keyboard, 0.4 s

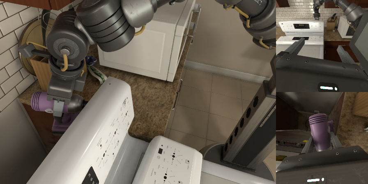R -187 381 351, -33 94 7, -4 -9 100, 51. L 653 260 191, -94 18 29, 32 23 92, 110. Camera 621, 2 69 72, 100 -3 0

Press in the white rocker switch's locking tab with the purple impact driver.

R> d4 f3 s16 q6 l1 x10
